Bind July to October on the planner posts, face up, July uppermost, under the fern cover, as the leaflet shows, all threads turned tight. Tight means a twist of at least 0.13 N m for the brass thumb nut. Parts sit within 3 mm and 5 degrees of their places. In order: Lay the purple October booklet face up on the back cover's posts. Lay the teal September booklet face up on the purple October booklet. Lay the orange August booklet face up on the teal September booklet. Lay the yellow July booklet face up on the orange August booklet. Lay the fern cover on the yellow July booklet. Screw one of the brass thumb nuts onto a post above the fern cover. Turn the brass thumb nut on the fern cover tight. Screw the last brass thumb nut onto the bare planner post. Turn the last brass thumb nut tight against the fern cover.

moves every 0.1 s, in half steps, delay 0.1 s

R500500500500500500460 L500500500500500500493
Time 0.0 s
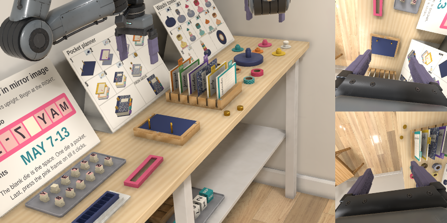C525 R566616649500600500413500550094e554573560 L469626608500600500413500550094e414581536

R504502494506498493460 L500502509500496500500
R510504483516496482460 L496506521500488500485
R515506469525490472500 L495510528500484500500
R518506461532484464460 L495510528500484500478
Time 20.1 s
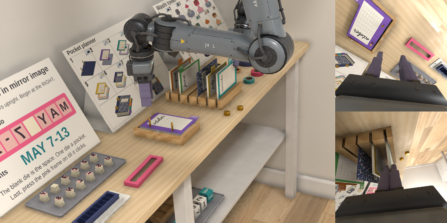C525 R543662681466573441587500450005e611560756 L473653595500600500495500400042e556609559

R493456485488510497500
R484482470478520495500
R480496454468528492500
R477502449463532490500
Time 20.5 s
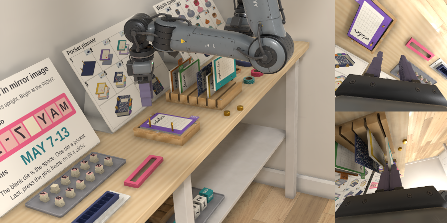C525 R541653678463569438582493444005e614557757 L473653595500600500495500400042e556609559

R476506445460534489500
R472508442461534491500e488550477
R471510441461534491500
R469512441460536489500
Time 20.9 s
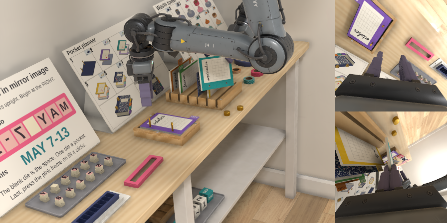C525 R536654666451553431565469430005e612567753 L473653595500600500495500400042e556609559

R469512440462536488500
R467514440463534490500
R463516442461534491500
R463518442460534489500
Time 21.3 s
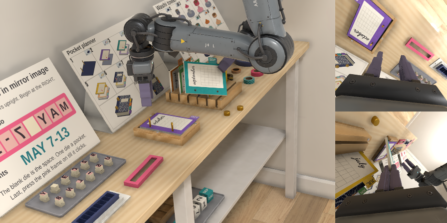C525 R528657653436537433542444429005e611581743 L473653595500600500495500400042e556609559

R461518443460534489500
R460520445463534490500e498564418
R458522446462534488500e497562409
R455522448460534489500e499558400
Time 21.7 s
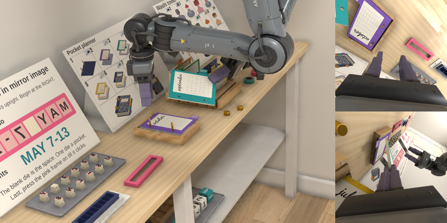C525 R520661640422523442520421442005e611596726 L473653595500600500495500400042e556609559

R454522446460534489500e499552391
R455522448463534490500e497542385
R461520456467530491500
R468518464472524491500
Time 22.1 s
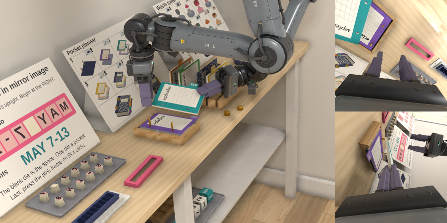C525 R509666629410514459501406466005e610607703 L473653595500600500495500400042e556609559

R477516473478518495500
R484510479485514496500
R488506488492508497500
R493502494496504500500
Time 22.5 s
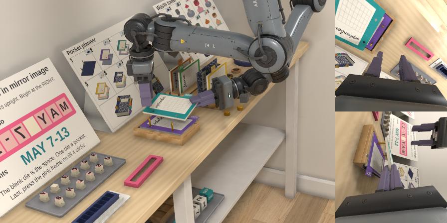C525 R504669622405513470492402483005e609610686 L473653595500600500495500400042e556609559

hold
hold
hold
R497502493
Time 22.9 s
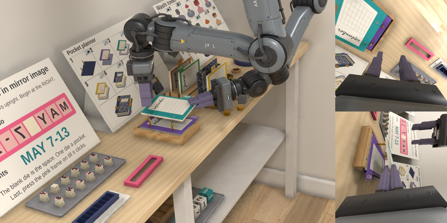C525 R503670622405512472492401485005e608611684 L473653595500600500495500400042e556609559

R494504487
R491504484499500503500
R492504488
R494504492
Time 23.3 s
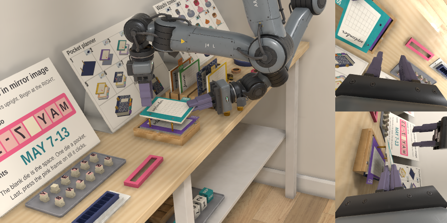C525 R501671619405511472493401486005e607611681 L473653595500600500495500400042e556609559

R498506495498498501500
R498506496
R497508499
R500508500
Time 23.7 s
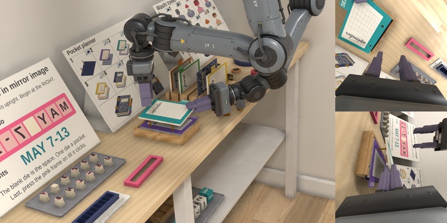C525 R501672618405511471493401486005e605611680 L473653595500600500495500400042e556609559

R500512500
R500516500
R500516500
R500518500
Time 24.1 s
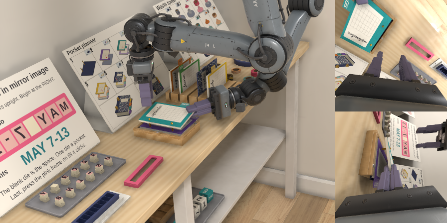C525 R501675618405510471493401486005e604611678 L473653595500600500495500400042e556609559

R500518500
R500510500
hold
hold
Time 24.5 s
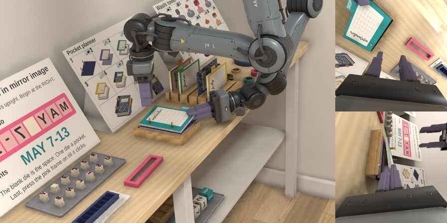C525 R501678618405511471493401486005e602611675 L473653595500600500495500400042e556609559

hold
R502500499500500500510
R500500500500500500508
hold
hold
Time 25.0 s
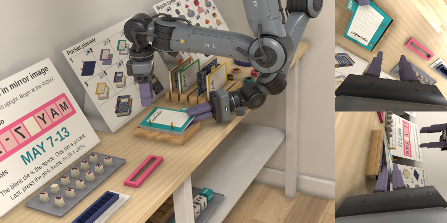C525 R501678618405511471493401486015e602611675 L473653595500600500495500400042e556609559

R508500503
R523500507
R540500511
R553500516
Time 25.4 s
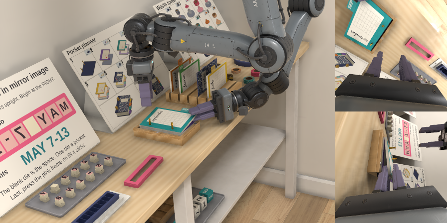C525 R504678619405511471493401486013e604611676 L473653595500600500495500400042e556609559

R548486524508494503507e534494553
R533460535523482507500e523490601
R521438547535474509500e515478638
R519426557539470509500
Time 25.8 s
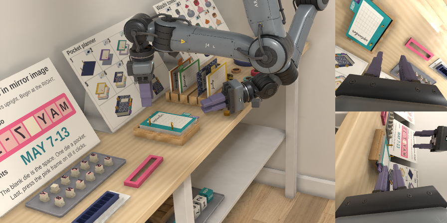C525 R513672625407512464497403475016e611610689 L473653595500600500495500400042e556609559

R520422564541466508500
R517424573542466510500
R514430581540466511500
R511440583540466511500
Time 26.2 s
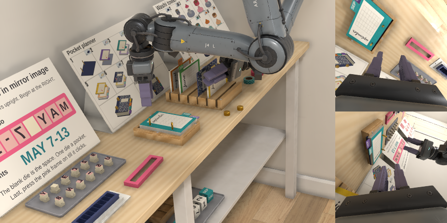C525 R517655640417521447513416447020e613598722 L473653595500600500495500400042e556609559

R504454588540466511500
R499466590539466509500e484412586
R493476593540466511500e482414574
R490486596540466511500
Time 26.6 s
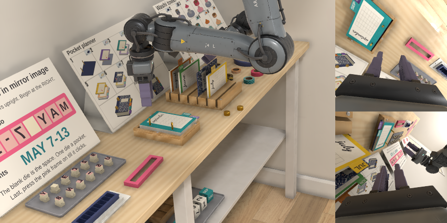C525 R519646660431534436534437430020e611579745 L473653595500600500495500400042e556609559

R491496598541466508500
R491504603541468508500
R490510605541468508500
R488516606541468508500
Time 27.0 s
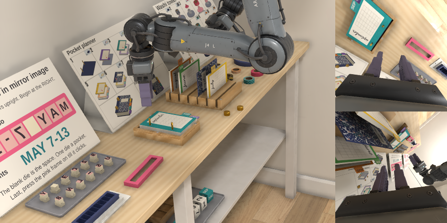C525 R517646682444550434556464425020e609564755 L473653595500600500495500400042e556609559

R483524604541468508500
R481532600541466508500
R480532588538468507500
R482528572531476506500
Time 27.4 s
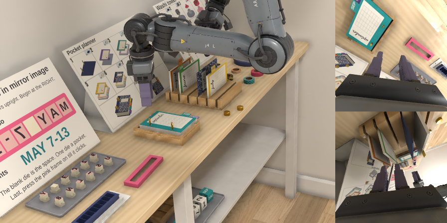C525 R514651705457567440575490435020e604558758 L473653595500600500495500400042e556609559

R487522545521484504500
R496510520
hold
hold
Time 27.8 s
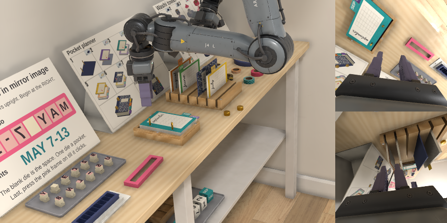C525 R512654713461573444581500442020e599557759 L473653595500600500495500400042e556609559

hold
R488514492501492502500e473506499
R477530482501484502500
R470540472500486500500
R475544468500492500500
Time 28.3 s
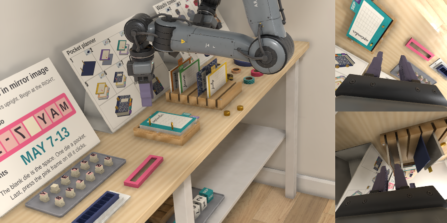C525 R509658711463573442585501447020e594559758 L473653595500600500495500400042e556609559

R482540471500496500500
R488530477500498500480
R492518486
R496510491
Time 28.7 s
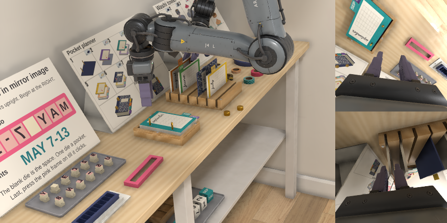C525 R505666705466573441587500451020e586566755 L473653595500600500495500400042e556609559

hold
hold
hold
hold
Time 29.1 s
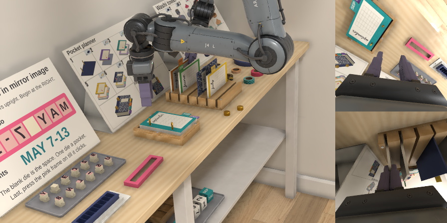C525 R504667704466573441587500451006e585567754 L473653595500600500495500400042e556609559

hold
hold
R500476500
R500452500
R501436502
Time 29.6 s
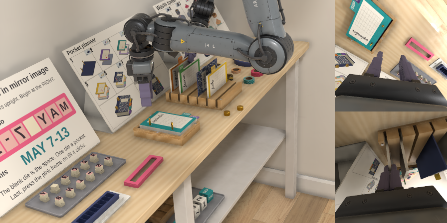C525 R504664704466573441587501450005e586566755 L473653595500600500495500400042e556609559

R499432498497502499500
R493436485488510499500
R485444472475520498500
R474442461466528498500
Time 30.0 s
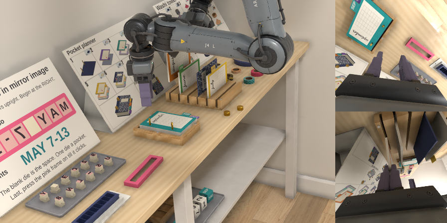C525 R503650702463570439584497446005e590560758 L473653595500600500495500400042e556609559

R466440454462534499500
R462442449461536500500e522512495
R464450444461536500500
R472464433462536497500
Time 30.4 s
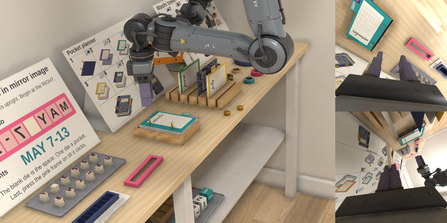C525 R495637691447552433567478430005e595562757 L473653595500600500495500400042e556609559

R484478424460536494500
R497492416459536492500
R510504410458534490500
R520518403459532487500
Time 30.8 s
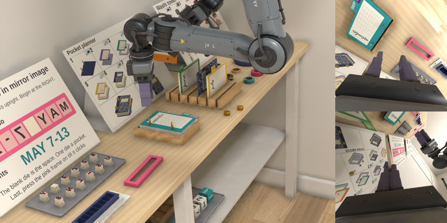C525 R493633674431536436545452425005e599571752 L473653595500600500495500400042e556609559

R525528399459532487500
R525536399459532487500e519578426
R526544401459532487500e518580413
R523552404459532487500
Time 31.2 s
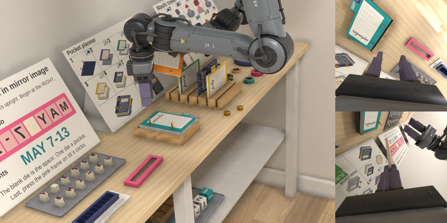C525 R498640653420524445522427436005e604587739 L473653595500600500495500400042e556609559

R521560405459532487500
R515570412460532489500
R511576423458530490500
R510574439461524491500
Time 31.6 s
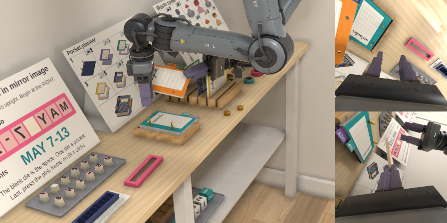C525 R501654633410516460502409459005e608604713 L473653595500600500495500400042e556609559

R507566453468520492500
R505554467477516493500
R504540474483510497500
R502524486490506498500
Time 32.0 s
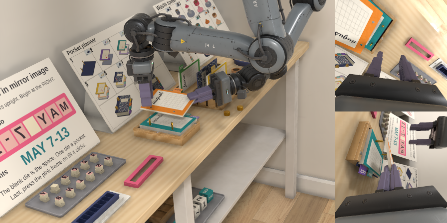C525 R503667623406513470493402481005e609610690 L473653595500600500495500400042e556609559

R500512496495504498500
R499504498
hold
hold
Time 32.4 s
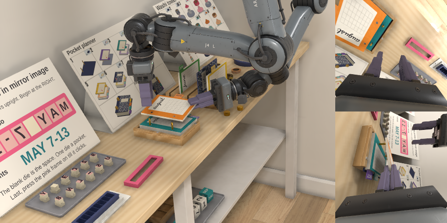C525 R503670622405513472491401485005e609611684 L473653595500600500495500400042e556609559

hold
R496502495499498503500
R492504488500498504500
R491504484500500504500
R492504486500500504500
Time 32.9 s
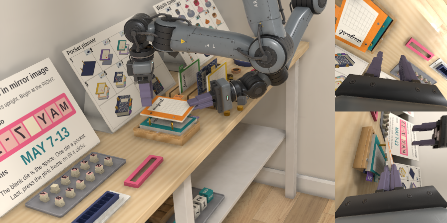C525 R502670621405511471493401485005e607611683 L473653595500600500495500400042e556609559

R494506492
R496506495
R499506498
R500506500
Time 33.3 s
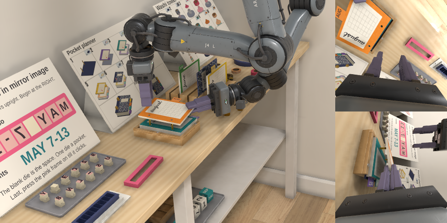C525 R501672618405509471495401485005e605611679 L473653595500600500495500400042e556609559

R500510500
R501514502
R500518500
R500522500
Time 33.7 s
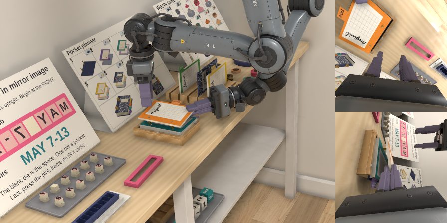C525 R501674618405509471495401485005e604611678 L473653595500600500495500400042e556609559

R500514500
hold
R500500500
hold
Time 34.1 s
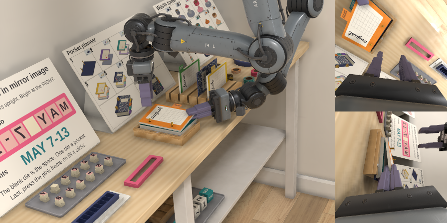C525 R501677618405509471495401485005e603611676 L473653595500600500495500400042e556609559

R500500500500500500510
R500500500500500500508
hold
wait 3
R503502501
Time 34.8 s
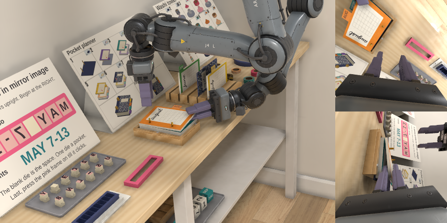C525 R501677618405509471495401485013e603611676 L473653595500600500495500400042e556609559

R515502504e504500509
R533502509
R549502516
R557500520503498501507
